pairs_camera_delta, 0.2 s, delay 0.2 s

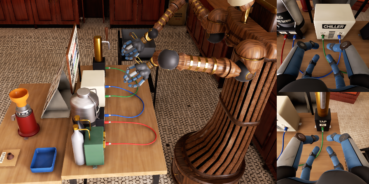R -107 -308 2141, -79 53 31, 37 1 93, 44, tips 0 -32 179, 32 0 179, 0 32 179, -32 0 179. L -72 -78 1829, -78 54 30, -50 -84 20, 44, tips 0 32 179, 32 0 179, 0 -32 179, -32 0 179. Base. Camera 1216, 4 -80 -59

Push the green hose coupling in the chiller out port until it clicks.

done
